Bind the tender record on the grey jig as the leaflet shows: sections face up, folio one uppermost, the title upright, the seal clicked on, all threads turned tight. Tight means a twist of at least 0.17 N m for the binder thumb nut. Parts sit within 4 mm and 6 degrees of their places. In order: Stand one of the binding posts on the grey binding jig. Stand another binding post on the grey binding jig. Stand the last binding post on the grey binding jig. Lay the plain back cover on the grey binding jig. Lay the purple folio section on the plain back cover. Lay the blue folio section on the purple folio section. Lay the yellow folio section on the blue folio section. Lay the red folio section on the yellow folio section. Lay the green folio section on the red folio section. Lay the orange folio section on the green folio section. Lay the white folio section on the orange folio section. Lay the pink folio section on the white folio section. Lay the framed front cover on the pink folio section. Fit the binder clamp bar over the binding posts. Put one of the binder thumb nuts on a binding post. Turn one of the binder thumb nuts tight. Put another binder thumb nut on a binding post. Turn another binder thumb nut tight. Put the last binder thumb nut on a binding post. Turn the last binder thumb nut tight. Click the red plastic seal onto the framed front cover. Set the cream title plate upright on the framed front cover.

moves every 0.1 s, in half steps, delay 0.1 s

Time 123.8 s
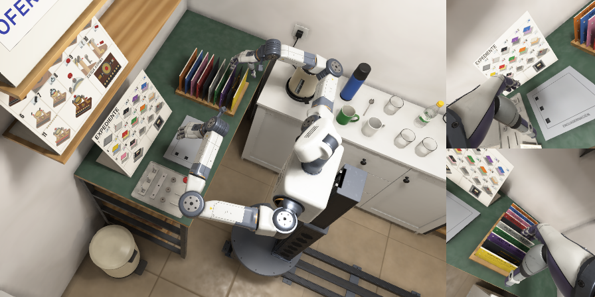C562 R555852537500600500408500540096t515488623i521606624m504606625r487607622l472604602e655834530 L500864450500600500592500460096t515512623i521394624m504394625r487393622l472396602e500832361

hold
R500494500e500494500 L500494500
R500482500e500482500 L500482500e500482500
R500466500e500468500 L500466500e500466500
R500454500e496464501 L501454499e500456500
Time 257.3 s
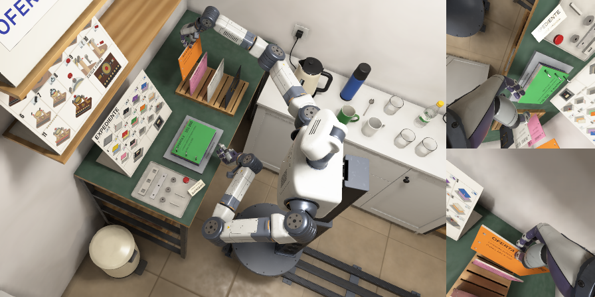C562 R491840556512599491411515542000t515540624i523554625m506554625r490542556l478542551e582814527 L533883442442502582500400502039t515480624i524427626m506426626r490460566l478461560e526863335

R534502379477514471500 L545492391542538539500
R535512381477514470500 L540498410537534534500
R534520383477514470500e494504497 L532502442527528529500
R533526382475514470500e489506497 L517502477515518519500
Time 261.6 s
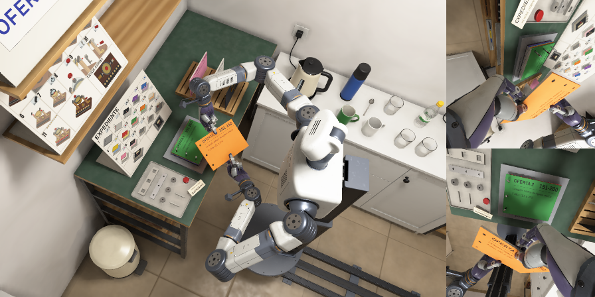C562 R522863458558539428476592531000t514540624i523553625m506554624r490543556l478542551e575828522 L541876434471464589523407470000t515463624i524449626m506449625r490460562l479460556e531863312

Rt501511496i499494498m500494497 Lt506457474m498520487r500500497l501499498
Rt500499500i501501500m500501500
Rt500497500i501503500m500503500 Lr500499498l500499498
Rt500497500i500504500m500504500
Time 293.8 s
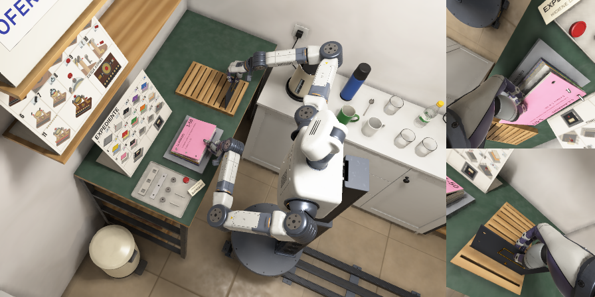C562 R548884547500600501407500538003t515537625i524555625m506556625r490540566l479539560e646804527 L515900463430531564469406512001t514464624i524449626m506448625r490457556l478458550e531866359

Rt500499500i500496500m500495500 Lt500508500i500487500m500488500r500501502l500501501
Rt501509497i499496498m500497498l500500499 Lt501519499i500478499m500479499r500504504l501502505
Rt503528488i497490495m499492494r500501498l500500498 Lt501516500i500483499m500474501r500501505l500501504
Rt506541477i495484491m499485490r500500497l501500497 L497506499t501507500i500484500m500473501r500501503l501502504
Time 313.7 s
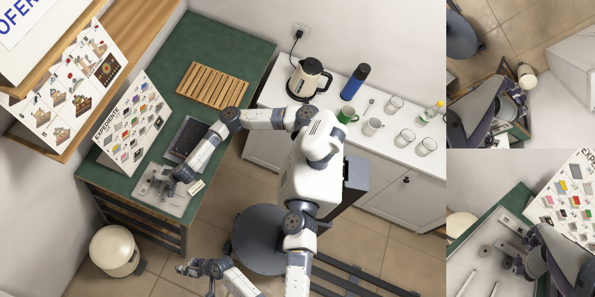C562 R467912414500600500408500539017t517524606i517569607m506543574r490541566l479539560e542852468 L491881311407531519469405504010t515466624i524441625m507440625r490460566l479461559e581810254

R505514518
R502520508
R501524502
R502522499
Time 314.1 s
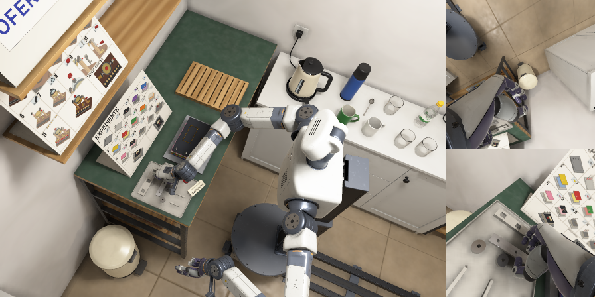C562 R468916417500600500408500539017t517524606i517569607m506543574r490541566l479539560e543854471 L491881311407531519469405504010t515466624i524441625m507440625r490460566l479461559e581810254

R501516497
R498508496
R498504496
hold
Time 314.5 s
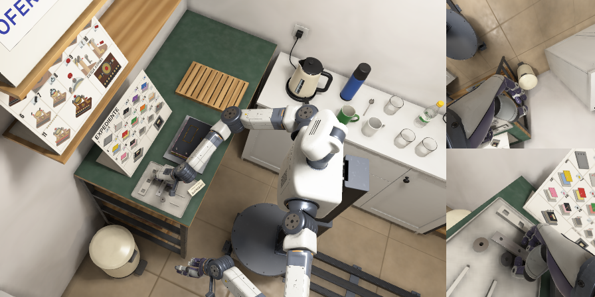C562 R468919416500600500408500539017t517524606i517569607m506543574r490541566l479539560e544855470 L491881311407531519469405504010t515466624i524441625m507440625r490460566l479461559e581810254

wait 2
Rt501505500i501495500
hold
Ri500495500
Rt500502500i500495500
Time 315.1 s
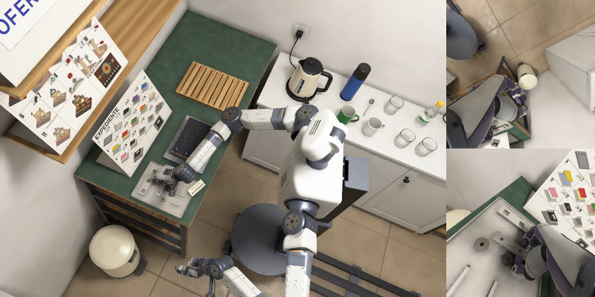C562 R468919416500600500408500539011t518528606i518565607m506543574r490541566l479539560e544855470 L491881311407531519469405504010t515466624i524441625m507440625r490460566l479461559e581810254

hold
Rt500502500i501495500
Rt500500499i501498499r500500499l500500499
Rt500504497i501495497m500500498r500500497l500500498
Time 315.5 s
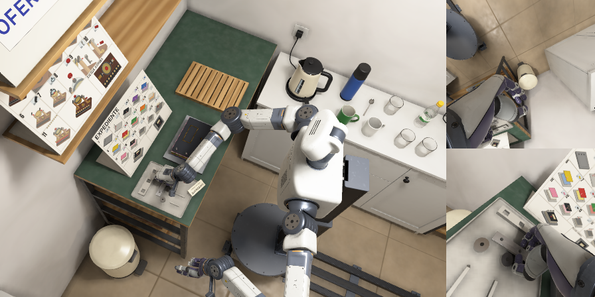C562 R468919416500600500408500539009t518529607i518562608m506543574r490541566l479539560e544855470 L491881311407531519469405504010t515466624i524441625m507440625r490460566l479461559e581810254

Rt500508496i501493495m500500497l501500497
Ri501492496m500500497r500500497
Rt501509496i502489495m500500497r500500497l501500497
Rm500500497
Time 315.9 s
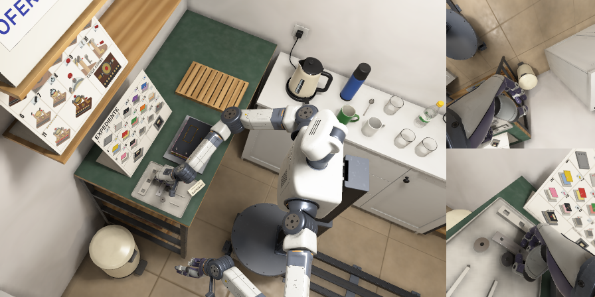C562 R468919416500600500408500539008t518530606i518563608m506543571r491540563l479539557e544855470 L491881311407531519469405504010t515466624i524441625m507440625r490460566l479461559e581810254

Rm500500497r500500497l500500498
Rt500509496m500500497r499500497l500500498
hold
Rm500500497r500501497l500501498
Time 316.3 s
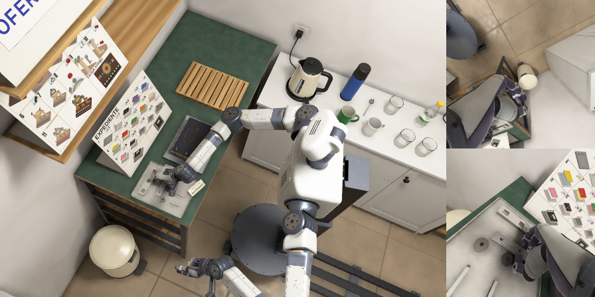C562 R468919416500600500408500539008t518530607i518562608m506544568r490540560l479539554e544855470 L491881311407531519469405504010t515466624i524441625m507440625r490460566l479461559e581810254

hold
Rm500500497r500501498l500501498
R500500500
R500496500
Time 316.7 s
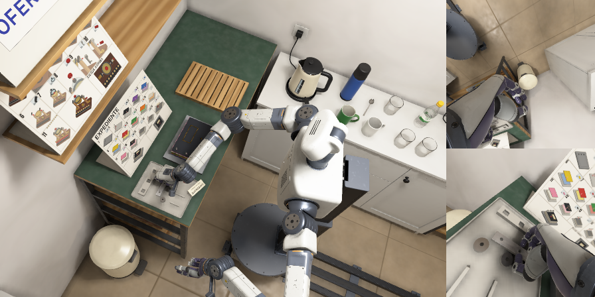C562 R468919416500600500408500539008t518530607i518562608m506544564r490541557l479540552e544855470 L491881311407531519469405504010t515466624i524441625m507440625r490460566l479461559e581810254

R500484500m500502499r499502499l500501499
R500468500
R503450505500492500500
R510434515500480500500e499466548
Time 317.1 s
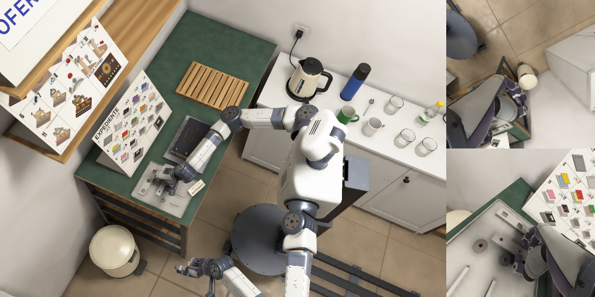C562 R468915416500600500408500539009t518530607i518562608m506545563r490543556l478541551e543854471 L491881311407531519469405504010t515466624i524441625m507440625r490460566l479461559e581810254

R517432527500464500500e509460575
R526440538500448500500e523460592
R532448546499436498500e537460601
R537452551499430498500e545456599
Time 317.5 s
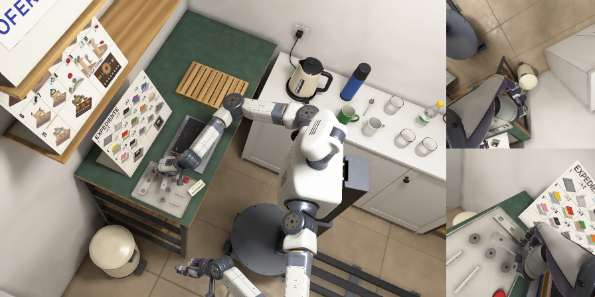C562 R472900423499600501400499509009t518530607i518562608m506546563r490543556l478541551e548844491 L491881311407531519469405504010t515466624i524441625m507440625r490460566l479461559e581810254

R538456552499428498500e550456591
R537460551499430498500e548452579
R535466552499428498500e545454566
R535476552499428498500e546468555
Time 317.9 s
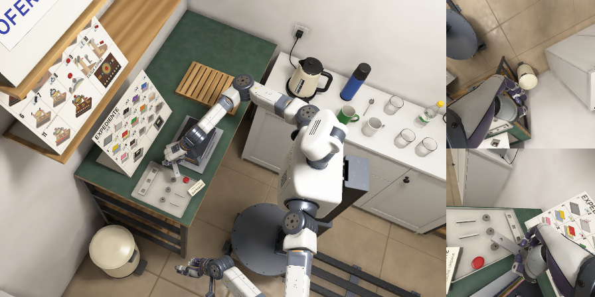C562 R479892432500600501407500464009t518530607i518562608m506546563r490543556l478541551e555837505 L491881311407531519469405504010t515466624i524441625m507440625r490460566l479461559e581810254

R535486552499430498500e541482542
R535492552497430499500e531492528
R529498545497436499500e524500519
R524508535497448499500e514508508
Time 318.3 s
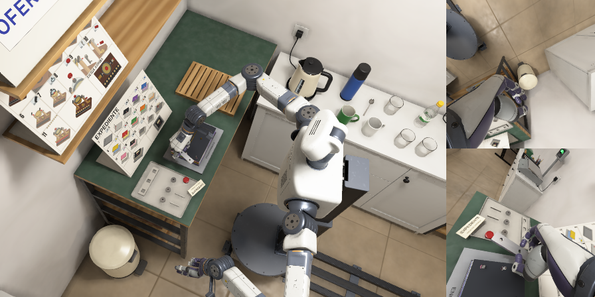C562 R487888444500600501438501421009t518530607i518562608m506546563r490543556l478541551e564832514 L491881311407531519469405504010t515466624i524441625m507440625r490460566l479461559e581810254

R517514523499466498500
R509514513500482500500
R503508505500494500500
R501504502
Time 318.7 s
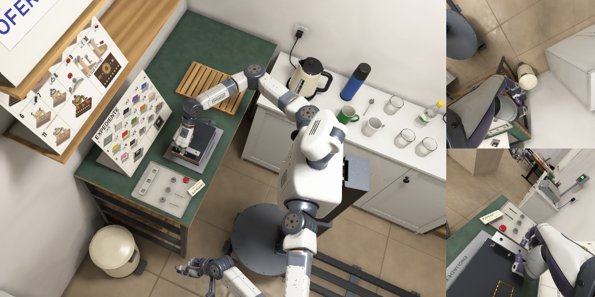C562 R491891449499600500463500407009t518530607i518562608m506546563r490543556l478541551e566834516 L491881311407531519469405504010t515466624i524441625m507440625r490460566l479461559e581810254

hold
hold
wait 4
R500504500
R500510500502500499500
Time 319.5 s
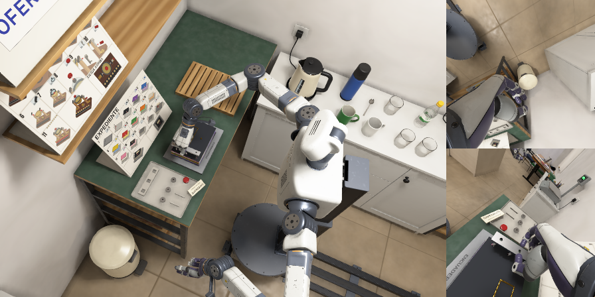C562 R491891449500600500463500407009t518530607i518562608m506546563r490543556l478541551e566834515 L491881311407531519469405504010t515466624i524441625m507440625r490460566l479461559e581810254

R500516500
R501518497504500498500
R501520497
R501518497502502499500
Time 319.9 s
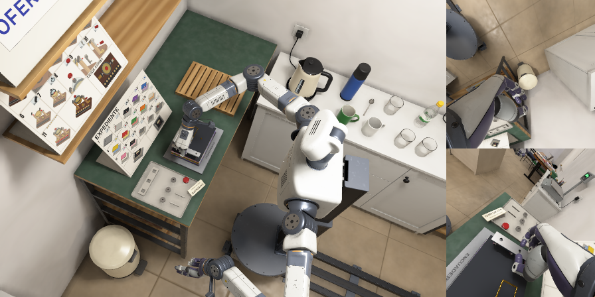C562 R491895449501600502463502407009t518530607i518562608m506546563r490543556l478541551e565835515 L491881311407531519469405504010t515466624i524441625m507440625r490460566l479461559e581810254

R500516500503502501500
R500510500
R500510500
R500512500
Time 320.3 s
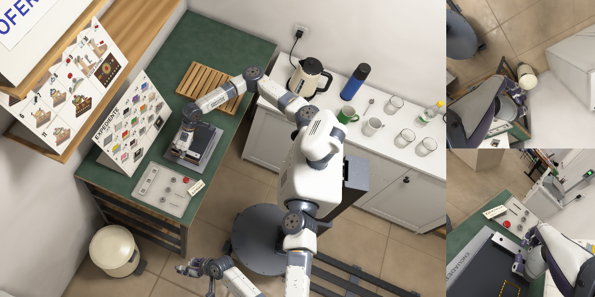C562 R491898449501600504462504408009t518530607i518562608m506546563r490543556l478541551e565836514 L491881311407531519469405504010t515466624i524441625m507440625r490460566l479461559e581810254

R500512500
R502512499
R502514499
R500516500
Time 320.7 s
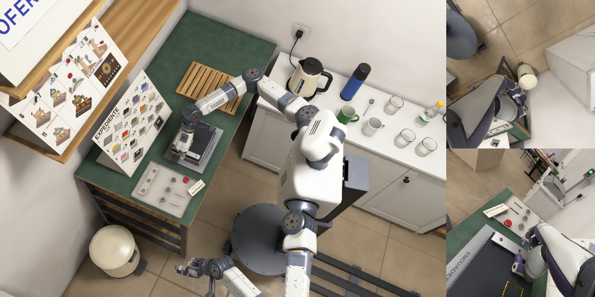C562 R491901449501600504462504408009t518530607i518562608m506546563r490543556l478541551e565837514 L491881311407531519469405504010t515466624i524441625m507440625r490460566l479461559e581810254

R498512501
R500508500
R500504500t501510494i501490495
hold
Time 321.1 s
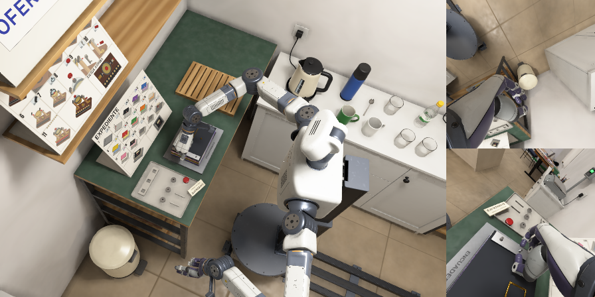C562 R491903449501600504462504408009t518530607i518562608m506546563r490543556l478541551e565839513 L491881311407531519469405504010t515466624i524441625m507440625r490460566l479461559e581810254

hold
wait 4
Rt500505498i501495498
Rt500500501i500499500
Rt500498500i500502500
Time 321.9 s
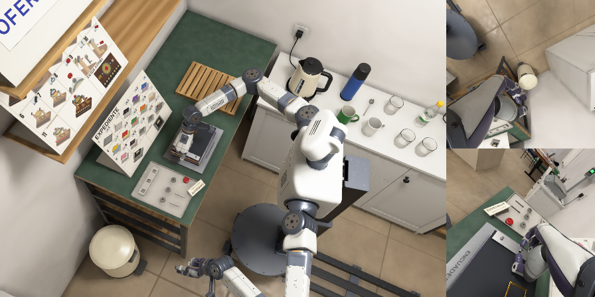C562 R491903449501600504462504408009t518530607i518562608m506546563r490543556l478541551e565839513 L491881311407531519469405504010t515466624i524441625m507440625r490460566l479461559e581810254

Rt500495501i499505500
Rt499491500i499511499m500499503r500499502l500499501
Rt499493500m500499506r501497503l501498505
Rt499496499r500498506l500499504
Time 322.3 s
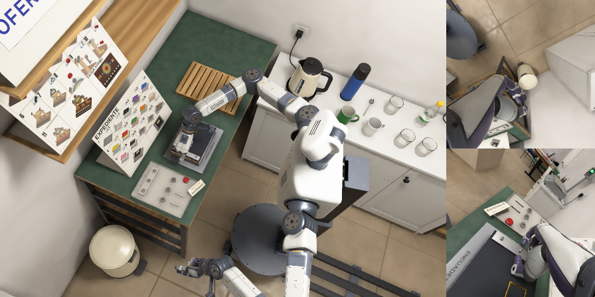C562 R491903449501600504462504408017t518525608i517568608m506545563r490543556l478541551e565839513 L491881311407531519469405504010t515466624i524441625m507440625r490460566l479461559e581810254

Ri500501500m500500506r500499504l500499503
Rt499500499m500500505l501499504
Rm500499505r500500502l501499504
Rr500500502
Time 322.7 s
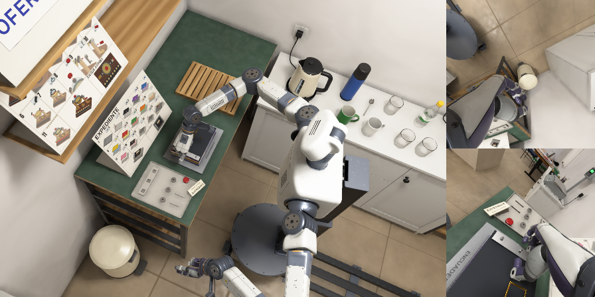C562 R491903449501600504462504408023t517521607i517573608m506544571r490540562l478539556e565839513 L491881311407531519469405504010t515466624i524441625m507440625r490460566l479461559e581810254

Rr500500502
R500498500r500500502l500500501
R500490500r500500502
R500478500r500500502
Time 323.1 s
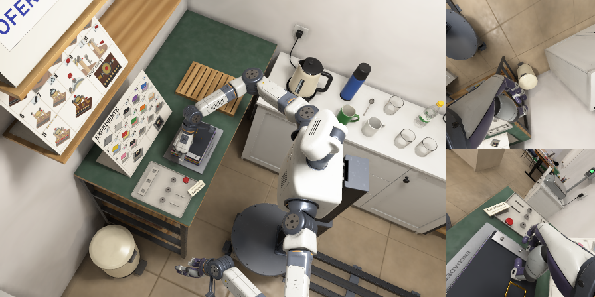C562 R491902449501600504462504408022t516521607i517572608m506543574r490540565l478539559e565838513 L491881311407531519469405504010t515466624i524441625m507440625r490460566l479461559e581810254

R500464500
R500462500
R500468500e495480503
R500480500
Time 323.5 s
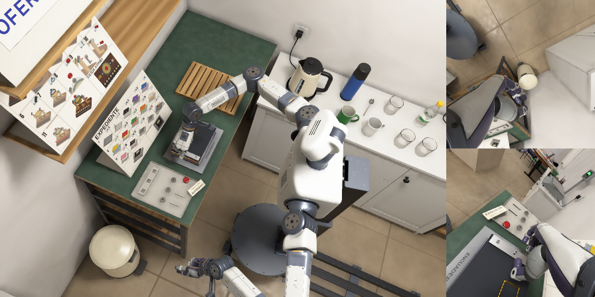C562 R491896449500600504462504408022t516521607i517572608m506543574r490540566l478539559e565836514 L491881311407531519469405504010t515466624i524441625m507440625r490460566l479461559e581810254

R500490500
hold
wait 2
Rt500500501i500501502m500500501
Rt501495508i500508510m499501511
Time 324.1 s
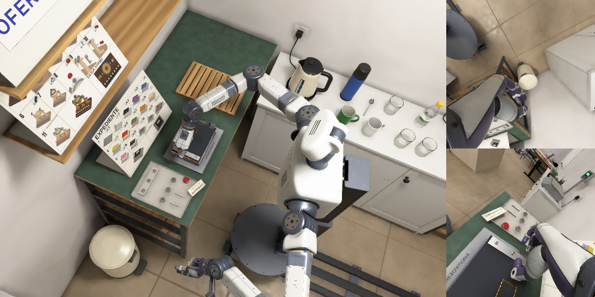C562 R491894449501600504462504408022t516521607i517573608m506543574r490540566l478539559e565834515 L491881311407531519469405504010t515466624i524441625m507440625r490460566l479461559e581810254

Rt501484516i501520517m498515535
Rt502473515i504527513m499537546
Rt498473507i507522505m501557536
Rt499484501m502546515
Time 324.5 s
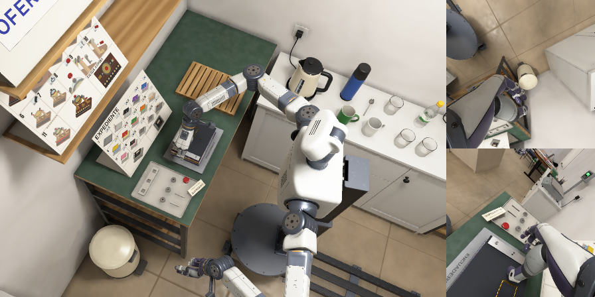C562 R491894449501600504462504408070t518499624i519599625m505568619r490540566l478539559e565834515 L491881311407531519469405504010t515466624i524441625m507440625r490460566l479461559e581810254

Rt498493499m501527502
Ri501501500
hold
R499498498500502500500t499513501i500489501m500489499
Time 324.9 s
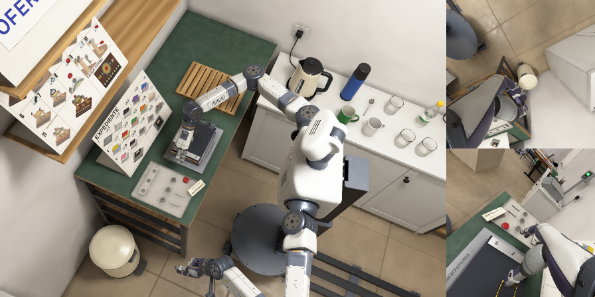C562 R491894449501600504462504408096t516488623i524605624m506606626r490540566l478539559e565834515 L491881311407531519469405504010t515466624i524441625m507440625r490460566l479461559e581810254

R497492495500504500500t499511501i500488501
R493488483500508500500t500514501i500488500m500489500
R486488471500514500500t500512500i500490500m500488500
R481496460498520501500t500512500i500489500m500488500
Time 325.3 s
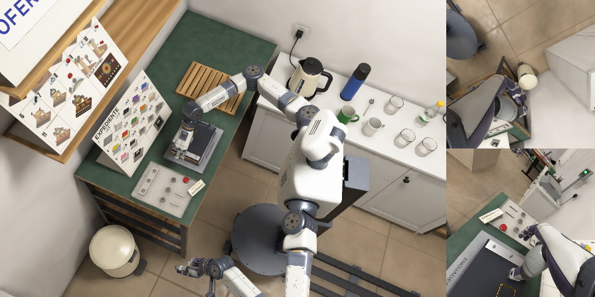C562 R490892446501600503458504410075t515502625i523591625m506593625r490540566l478539559e564834514 L491881311407531519469405504010t515466624i524441625m507440625r490460566l479461559e581810254

R480508454498524501500t500512500i500489500m500488500
R479520452498526501500t500511500i500489500m500488500
R479524452498526501500t500510500i500488500m500488500
R480528454498524501500t500508500i500495500m500495500
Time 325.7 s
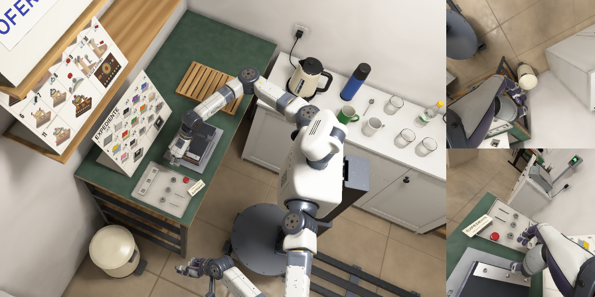C562 R485895435501600502440502420041t515519625i523575626m506574625r490540566l478539559e558835508 L491881311407531519469405504010t515466624i524441625m507440625r490460566l479461559e581810254

R480530454499524503500t500502500i500495500m500495500
R480530454499524503500i500499500m501500500e473512467
R481530453499524503500t500507498i500494499m500495499r500500499l501501499
R481530458499522503500t500501500i500499500m500499500r501500500l501500500
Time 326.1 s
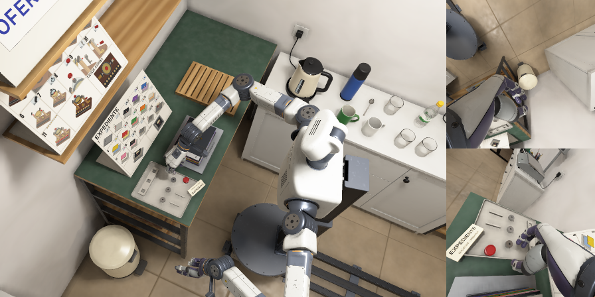C562 R481902425500600501426501432033t515523624i523570625m506571625r490540566l479539559e553839501 L491881311407531519469405504010t515466624i524441625m507440625r490460566l479461559e581810254

R486532466498518501500t501509498i500495499m500496499r500500499l500500499
R490528478498512501500t500499500i500501500m500501500r500500501l500500501
R494522489500506500500
R498514496t499496501m500502501
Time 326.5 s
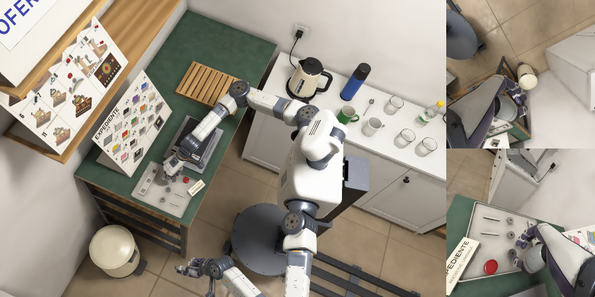C562 R478907420500600500421500439027t515527623i523568625m506569625r490540566l479539559e551843497 L491881311407531519469405504010t515466624i524441625m507440625r490460566l479461559e581810254

R500506500501502502500
Ri500501500
R500500500500500500500
hold
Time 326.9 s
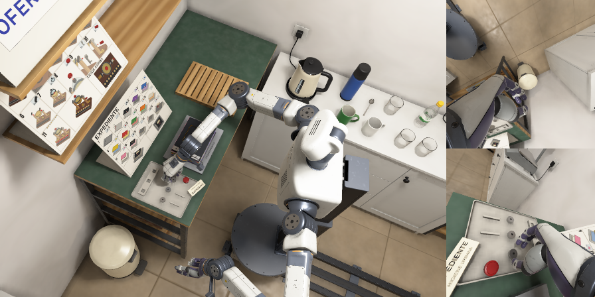C562 R478909420500600501420500440032t515524624i523570625m506570625r490540566l479539560e551844496 L491881311407531519469405504010t515466624i524441625m507440625r490460566l479461559e581810254

hold
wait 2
R500506500
R500512500
R500522500
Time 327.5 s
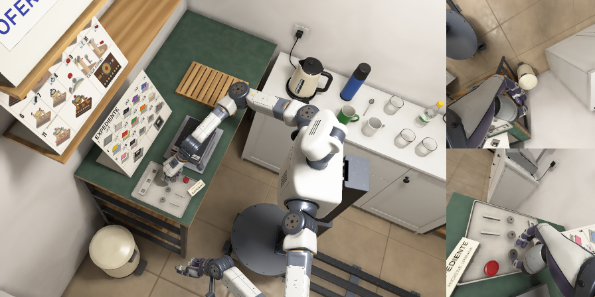C562 R478909420500600501420500440032t515524624i523570625m506570625r490540566l479539560e551844496 L491881311407531519469405504010t515466624i524441625m507440625r490460566l479461559e581810254

R498528501
R500526500
R500516500
R500508500
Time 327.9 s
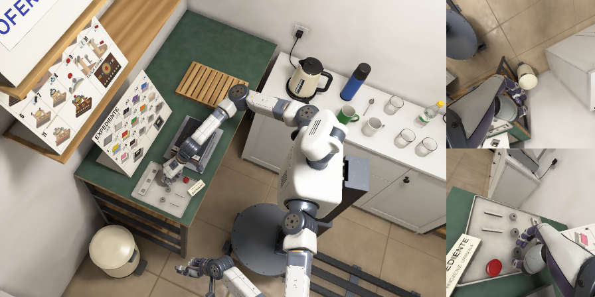C562 R478914420500600500420500440032t515524624i523570625m506570625r490540566l479539560e551846494 L491881311407531519469405504010t515466624i524441625m507440625r490460566l479461559e581810254

hold
hold
hold
Rt500505500i500496500m500495500
hold
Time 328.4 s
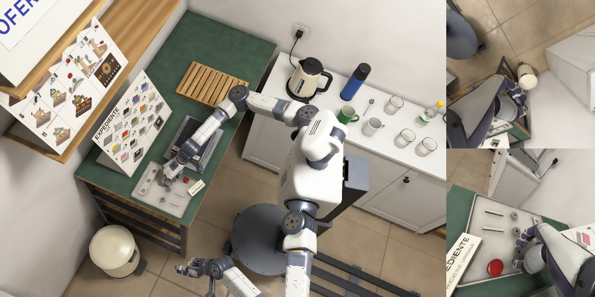C562 R478915420500600501420500440031t515524624i523570625m506570625r490540566l479539560e551847494 L491881311407531519469405504010t515466624i524441625m507440625r490460566l479461559e581810254

Rt500505500i500496500m500495500
Rt500501500m500499500
Rt501510497i500495499m500495498r500500498l500500499
Rt502522492i499490497m500489495r500500497l500500497
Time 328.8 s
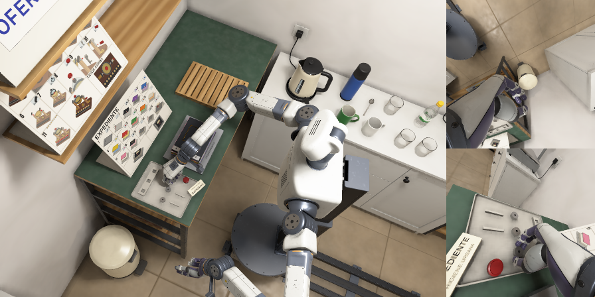C562 R478915420500600501420500440021t515529624i523565625m506565625r490540566l479539560e551847494 L491881311407531519469405504010t515466624i524441625m507440625r490460566l479461559e581810254

Rt503530488i498485495m499485493r500500497l501500497
Rt503527489m499486494r500500497l501501497
Rt503525490r500500497l501501497
Rt502523491m500488495r500500497
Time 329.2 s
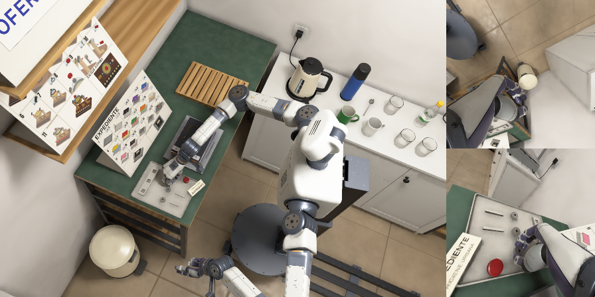C562 R478915420500600501420500440015t516533623i524564625m506562624r490540562l479540556e551847494 L491881311407531519469405504010t515466624i524441625m507440625r490460566l479461559e581810254

Rt501520492i498488496m500490496r500500497l500500498
Rt501517494i498490497m500492497r500500497l500500498
R500494500t500514496i498492498m500493498l500500498
R500484500t500512496m500494498r500501498l500501498
